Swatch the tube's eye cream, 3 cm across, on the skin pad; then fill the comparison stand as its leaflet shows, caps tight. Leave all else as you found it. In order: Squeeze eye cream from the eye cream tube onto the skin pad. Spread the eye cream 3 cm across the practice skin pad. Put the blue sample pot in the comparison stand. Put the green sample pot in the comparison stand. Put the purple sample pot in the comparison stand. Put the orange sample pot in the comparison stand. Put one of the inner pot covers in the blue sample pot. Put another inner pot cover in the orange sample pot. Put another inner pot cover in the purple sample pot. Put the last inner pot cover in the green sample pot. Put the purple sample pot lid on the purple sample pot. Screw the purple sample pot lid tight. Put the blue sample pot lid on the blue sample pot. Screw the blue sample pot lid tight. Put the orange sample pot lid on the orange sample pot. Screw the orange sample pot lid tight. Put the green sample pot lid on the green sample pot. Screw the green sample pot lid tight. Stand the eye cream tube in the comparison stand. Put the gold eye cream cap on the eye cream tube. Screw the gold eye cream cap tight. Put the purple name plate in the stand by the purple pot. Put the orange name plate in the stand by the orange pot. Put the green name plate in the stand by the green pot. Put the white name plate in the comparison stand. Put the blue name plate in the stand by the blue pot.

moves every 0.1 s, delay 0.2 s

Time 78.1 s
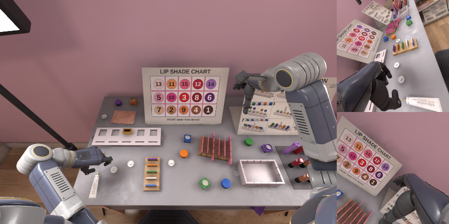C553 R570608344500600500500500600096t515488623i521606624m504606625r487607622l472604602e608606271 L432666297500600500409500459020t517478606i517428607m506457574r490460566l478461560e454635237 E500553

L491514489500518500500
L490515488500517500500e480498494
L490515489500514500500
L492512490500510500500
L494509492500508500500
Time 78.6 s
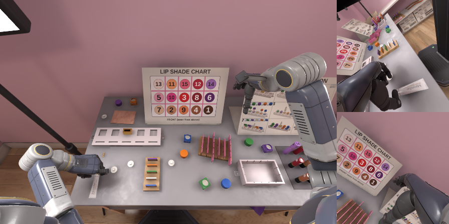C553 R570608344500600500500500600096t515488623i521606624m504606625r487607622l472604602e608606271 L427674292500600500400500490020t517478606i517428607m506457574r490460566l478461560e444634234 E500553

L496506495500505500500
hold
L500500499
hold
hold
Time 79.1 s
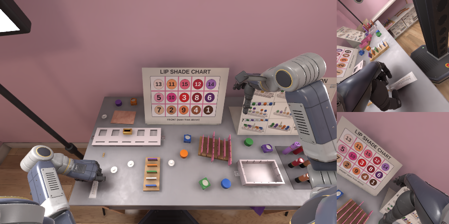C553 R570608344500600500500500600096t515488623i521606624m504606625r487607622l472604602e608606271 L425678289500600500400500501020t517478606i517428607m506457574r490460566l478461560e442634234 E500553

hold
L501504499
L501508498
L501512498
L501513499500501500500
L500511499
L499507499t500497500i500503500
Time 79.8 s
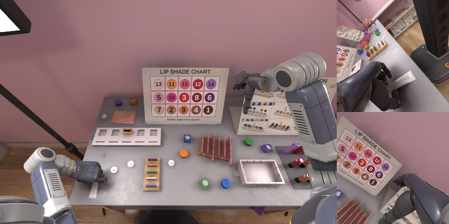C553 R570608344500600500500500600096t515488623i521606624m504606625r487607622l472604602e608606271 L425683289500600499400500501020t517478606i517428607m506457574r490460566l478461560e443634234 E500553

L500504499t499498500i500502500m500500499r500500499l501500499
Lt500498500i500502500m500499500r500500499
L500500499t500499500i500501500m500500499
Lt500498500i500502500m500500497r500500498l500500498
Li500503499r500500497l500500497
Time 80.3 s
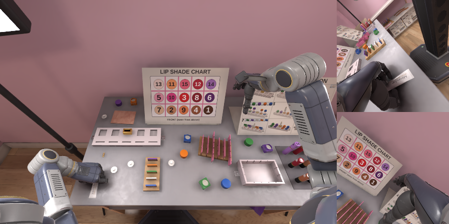C553 R570608344500600500500500600096t515488623i521606624m504606625r487607622l472604602e608606271 L425685289500600500400500501017t517476606i517431607m506456574r490460566l479461559e443634234 E500553

Lt500498499m500500497r500500497
Lt500498499i500502499m500500497r500500497l501500497
Lt500498500i500502500m500500497r500499497
Li500502501m500500505r500500504l500500503
Lt500497501i500503501
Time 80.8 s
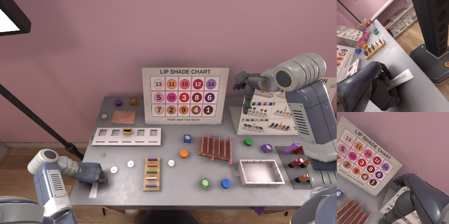C553 R570608344500600500500500600096t515488623i521606624m504606625r487607622l472604602e608606271 L425685289500600500400500501012t517473605i518434606m506456569r490460561l479461555e443634234 E500553

Lt501496501i501504501m500500505
Lt501500500i500502500
Lt500499499r500499500
Lt500498498i500502498m500500497r500500497l500500498
Lt500496499i500503499
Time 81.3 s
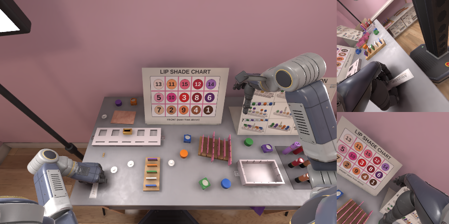C553 R570608344500600500500500600096t515488623i521606624m504606625r487607622l472604602e608606271 L425685289500600500400500501010t517472607i518436608m506457574r490460566l479461559e443634234 E500553

Lm500500497r500500497l501500497
Lm500500497r500500497
Lm500500497l501499498
Lm500500497r500499498l500499498
hold
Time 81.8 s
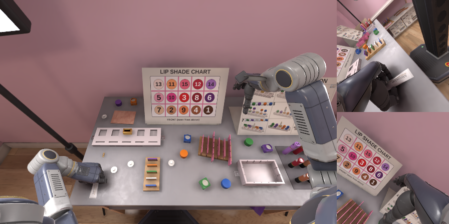C553 R570608344500600500500500600096t515488623i521606624m504606625r487607622l472604602e608606271 L425685289500600500400500501009t517471606i518436608m506457569r490460562l479461556e443634234 E500553

hold
L500500498m500499499r499499498l500499499
hold
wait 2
L500496499
L500491499500499500500
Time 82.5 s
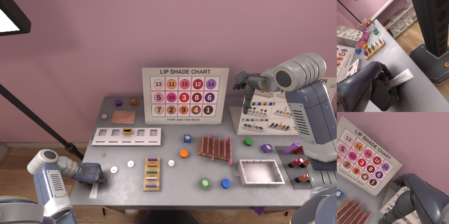C553 R570608344500600500500500600096t515488623i521606624m504606625r487607622l472604602e608606271 L425685289500600500400500501009t517470606i518436608m506456567r490459559l478459554e443634234 E500553

L499484499501497499500
L500477498501495499500
L501471495500493499500e497499492
L502469492500491498500e487497481
L503473488500491498500e489495476
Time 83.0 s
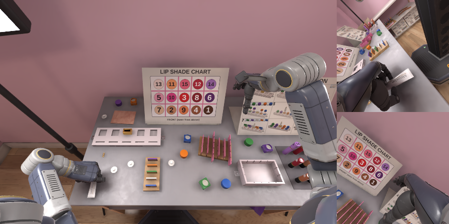C553 R570608344500600500500500600096t515488623i521606624m504606625r487607622l472604602e608606271 L425677288501600501400501496009t517470607i518436608m506456567r490459559l478459554e444634232 E500553

L507483485500492498500e502496479
L509492483500492497500e509496479
L510495483501491497500e505494473
L511496485500491498500e500491468
L514497503500489497500e494492478
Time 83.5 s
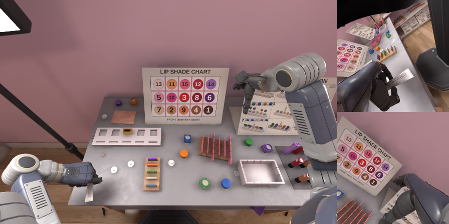C553 R570608344500600500500500600096t515488623i521606624m504606625r487607622l472604602e608606271 L429666282504600501402505479009t517470607i518436608m506456567r490459559l478459554e444631219 E500553

L517499525500485496500e490496493
L516500537500483495500e497502508
L512500539500482495500
L510500538500482496500
L509499535499482496500
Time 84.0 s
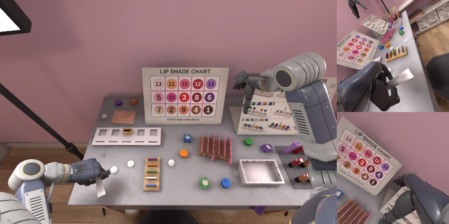C553 R570608345500600500500500600096t515488623i521606624m504606625r487607622l472604602e608606271 L437666291510599503412511454009t517470607i518436608m506456567r490459559l478459554e443631217 E500553

L508499534499482496500
L507499535499482496500
L507500535499483496500
L506500535499483496500
L506499534499482495500
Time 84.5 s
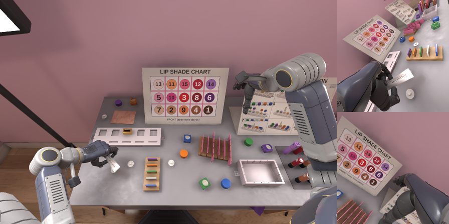C553 R570608344500600500500500600096t515488623i521606624m504606625r487607622l472604602e608606271 L442666312517598505434515427009t517470607i518436608m506456567r490459559l478459554e449634228 E500553

L505499534498482495500
L504499535498483496500
L504499535498483496500
L504500536497483495500
L504500537497483495500
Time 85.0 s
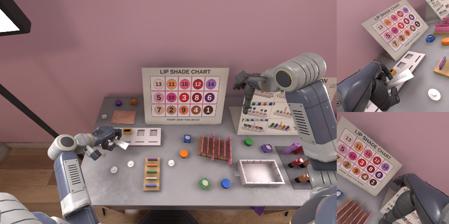C553 R570608344500600500500500600096t515488623i521606624m504606625r487607622l472604602e608606271 L445665332524597507463516409009t517470607i518436608m506456567r490459559l478459554e456635240 E500553

L503499538497482495500
L503499539497482495500
L504500541496483496500
L504501543496484496500
L504503546496484495500
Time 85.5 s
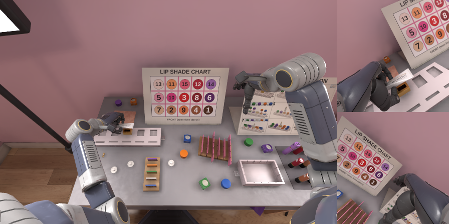C553 R570608344500600500500500600096t515488623i521606624m504606625r487607622l472604602e608606271 L447666353531594510497511401009t517470607i518436608m506456567r490459559l478459554e465632258 E500553

L504507546496484495500
L503514538497487496500e509482534
L502520526497490498500
L501521513498493499500
L500517503499495499500
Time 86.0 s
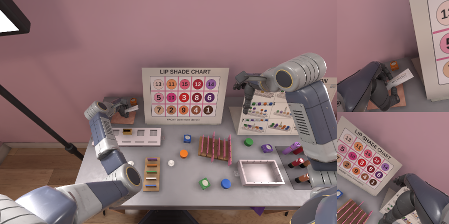C553 R570608344500600500500500600096t515488623i521606624m504606625r487607622l472604602e607606270 L450672378537592511526502403009t517470607i518436608m506456567r490459559l478459554e470622277 E500553

L499510498
hold
hold
L500500499
Li501504498
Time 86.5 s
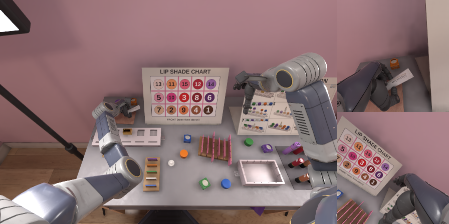C553 R570608344500600500500500600096t515488623i521606624m504606625r487607622l472604602e608606270 L450677379537592512530500405009t517470607i518436608m506456567r490459559l478459554e470622278 E500553

L499499498502500494500m500500499
L498498497504500488500t500496498i501505498r500499499l500500499
L497497497505500486500
L497497498505500485500t500495498i501506498m500500499r500499498
L496497498505500485500m500500498l500500499
L496497499505500485500r500499498
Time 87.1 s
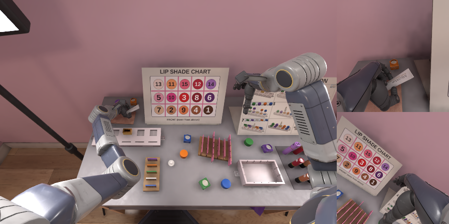C553 R570608344500600500500500600096t515488623i521606624m504606625r487607622l472604602e608606270 L450676379552583517530501405009t517470606i518437607m506456566r490458558l478459553e467622278 E500553

L496497498505500485500m500499498l500499499
L496498498504500486500
L497498498503500490500t501493497i501507497
Lt501492497i501508497
L499499499501500499500t501491496i502509496
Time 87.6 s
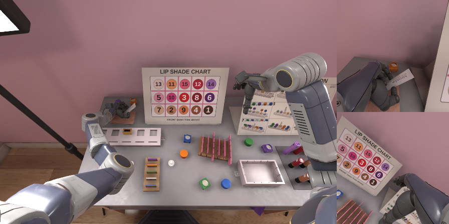C553 R570608344500600500500500600096t515488623i521606624m504606625r487607622l472604602e608606270 L449674379573565524530501405009t517470607i518437608m506455563r490457556l478458551e462621282 E500553

L499499499500500499500t501489495i502511495
L500499499500500499500
L500499499501500499500t502488495i502512494
Lt501487494
L499499498500500499500t502486493i502513493
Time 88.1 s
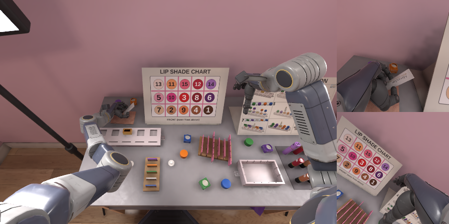C553 R570608344500600500500500600096t515488623i521606624m504606625r487607622l472604602e608606270 L449674379575562524530501405008t517469606i518438608m506455563r490457556l478458551e461621282 E500553

L499498498500500498500t502485492i502513493
Lt502484492i502514493
L499498499500500499500t502483491i502515492
L499499499501500499500
L500499499501500499500t503483491l501500499
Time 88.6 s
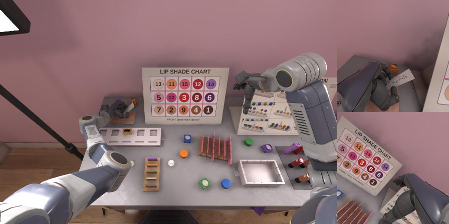C553 R570608344500600500500500600096t515488623i521606624m504606625r487607622l472604602e608606270 L449673378576560525530501405007t516469606i519438607m506455563r490457556l478458551e461621282 E500553

hold
L499498499500500499500
L499498499500500498500
hold
L499499499501500499500
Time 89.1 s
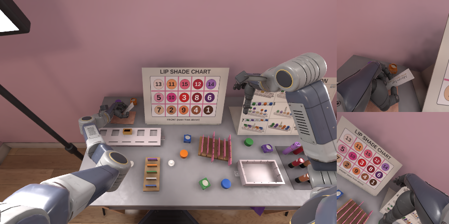C553 R570608344500600500500500600096t515488623i521606624m504606625r487607622l472604602e608606270 L448673378577559525530501405007t517469607i518439606m506455563r490457556l478458551e460621283 E500553

L499499499501500499500
hold
L500498499500500499500
L500498499501500498500
hold
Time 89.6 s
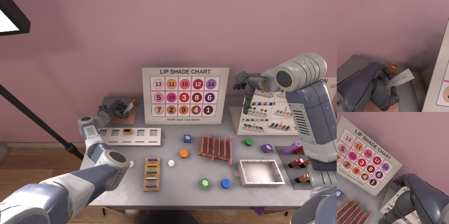C553 R570608344500600500500500600096t515488623i521606624m504606625r487607622l472604602e608606270 L448673378578557525530501405007t517469607i518439606m506455563r490457556l478458551e460621283 E500553

L499499499500500500500
hold
hold
Lt503482490i503514494
hold
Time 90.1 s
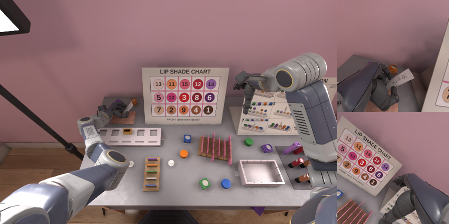C553 R570608344500600500500500600096t515488623i521606624m504606625r487607622l472604602e608606270 L448672378579556526530501405007t517469607i518439606m506455563r490457556l478458551e460621283 E500553

hold
hold
hold
hold
Lt505483490i497515492
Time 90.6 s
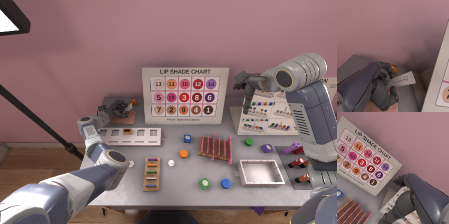C553 R570608344500600500500500600096t515488623i521606624m504606625r487607622l472604602e608606270 L448672378579556526530501405006t516468606i524439607m506455563r490457556l478458551e460621283 E500553

hold
L500500499500500501500t505485491i498514493
L502500499498500507500t503488493i501510496
L504500499496500513500t501491495i501507498
L505500500495500516500t500493496i501505499e514501495
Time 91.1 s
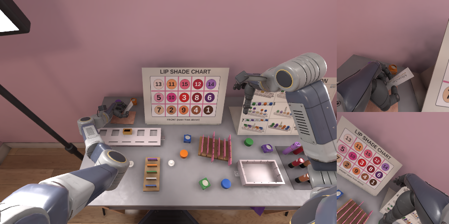C553 R570608344500600500500500600096t515488623i521606624m504606625r487607622l472604602e608606270 L448673378578557525531501405007t519468606i518438607m506455563r490457556l478458551e461621282 E500553

L505501500494500517500t499494497i500505499
L504501501494500518500t500495497i501505498
L503502500495500518500t500496497i501504498
L503502500495500517500t500497498
L502502500495500516500i500504499l500500501
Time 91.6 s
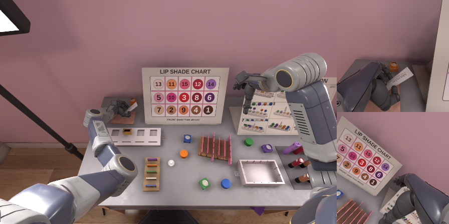C553 R570608344500600500500500600096t515488623i521606624m504606625r487607622l472604602e607606270 L450674379555581518530501405008t519469606i518437608m506455563r490457556l478458551e467622278 E500553

L501500500497500511500i500504499
Lt499497499m500501501r500501501l500501501
hold
Lm500501502r500501501l501501501
Lt500497499r500500501
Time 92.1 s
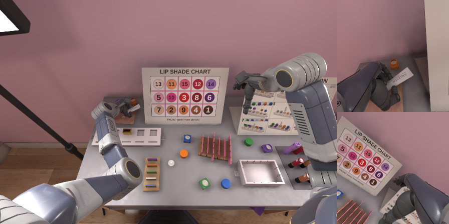C553 R570608344500600500500500600096t515488623i521606624m504606625r487607622l472604602e607606270 L450675379538591513530501405008t519469606i518436608m506455563r490457557l478458551e470623277 E500553

L499494496500501500500t500498499i500503499r500500501l501500501
L497488492500502501500m500500501r500500501l500500501
L494486481500503502500m500500502r500500501l500500501
L489488470501505504500
L485492460501507505500r500501501l501500501
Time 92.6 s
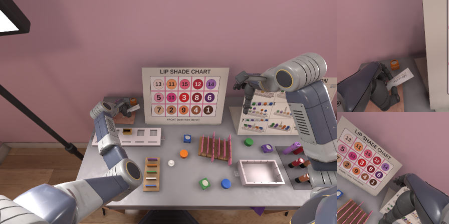C553 R570608344500600500500500600096t515488623i521606624m504606625r487607622l472604602e608606270 L449672376538592512528501404008t518470606i518437608m506456565r490458558l478459553e470624274 E500553

L483496453500509506500m500500501e491515466
L483498451500511507500e488514464
L483499451501513508500r500500501e483513462
L482500450500513508500
L482500450499513508500
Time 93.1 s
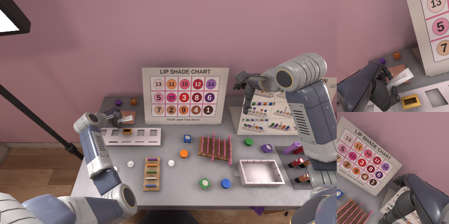C553 R570608344500600500500500600096t515488623i521606624m504606625r487607622l472604602e608606271 L441669353528596508512505401008t518470606i518437608m506456567r490459559l479459554e463633254 E500553

L482500450499514509500
L483500450499515509500
L483500451498515508500
L482501451497514507500
L482501451497513507500e479491461
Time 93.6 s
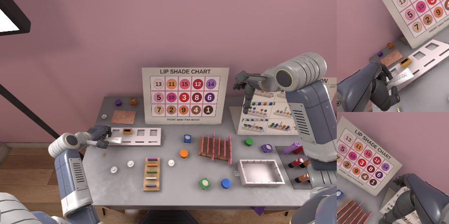C553 R570608344500600500500500600096t515488623i521606624m504606625r487607622l472604602e608606271 L431669326512599502485504401008t518470606i518437608m506456567r490459560l479459554e451634230 E500553

L483502450497512507500e479487459
L483505451497512506500e484485461
L483509453497511505500
L487516464497508504500
L492522476498506503500t499498499i501503498l500501501
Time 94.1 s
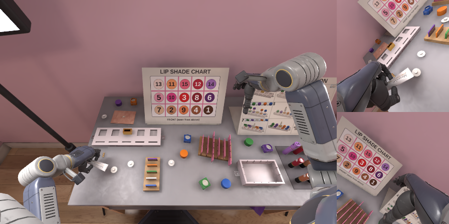C553 R570608344500600500500500600096t515488623i521606624m504606625r487607622l472604602e608606271 L421671299498600496461495408008t518470606i518437608m506456567r490459560l479459554e441627208 E500553

L496522487499504502500
L499518495499503501500
L500514499499501501500
L500511500
L500508499
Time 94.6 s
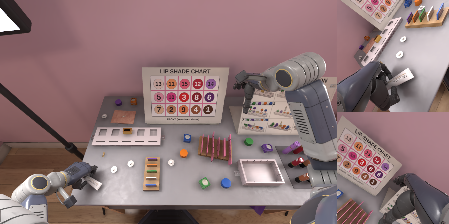C553 R570608345500600500500500600096t515488623i521606624m504606625r487607622l472604602e608606271 L418681290493600493453491412008t517470606i518437607m506456567r490459560l479460555e440624204 E500553

L500505499
hold
hold
L500500499
hold
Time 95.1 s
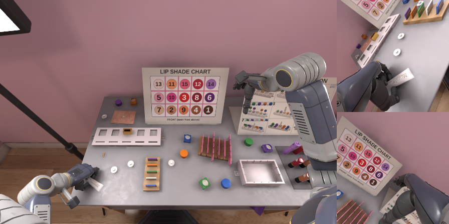C553 R570608344500600500500500600096t515488623i521606624m504606625r487607622l472604602e608606271 L418685290493599493454490412008t517470606i518437607m506456567r490459560l479460555e440624204 E500553

L499500499t500499499
Lt500499500i500501500
Lt500501500i500499500
L500499500t500502500i500498500
Lt500504501i500496500
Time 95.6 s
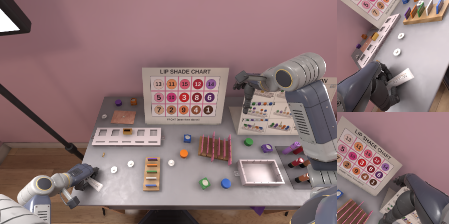C553 R570608344500600500500500600096t515488623i521606624m504606625r487607622l472604602e608606271 L418685290493599493454490412009t517470607i518437607m506456567r490459560l479460555e440624204 E500553

Lt500505501i500496500
L500499499500499500500t499505500i499495500m500500503r500500502l500500502
L500498499m500501505
L500497499500501500500t500501499m500500505
L500494499m500500504r500500502l500500502
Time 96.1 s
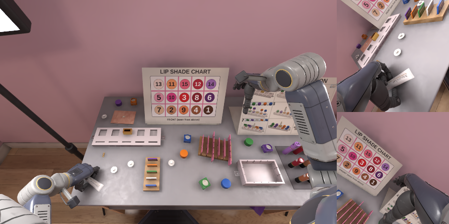C553 R570608344500600500500500600096t515488623i521606624m504606625r487607622l472604602e608606271 L418684290493599493455490411017t517476607i518431607m506456569r490459561l478460556e440624204 E500553

L500491499
L499486499r500500502l500500502
L500480499r500500502
L500481498
L500485498r500501501l501501501
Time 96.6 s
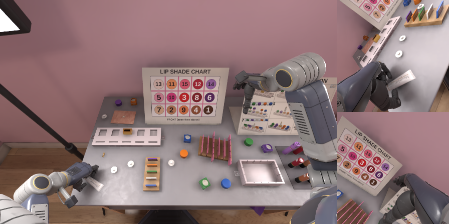C553 R570608344500600500500500600096t515488623i521606624m504606625r487607622l472604602e608606271 L418679290493599493454490412018t517477607i517430607m506456574r490459564l478460558e440624204 E500553

L500491499r500501501
hold
hold
hold
Lt503499501i499497502m500500501
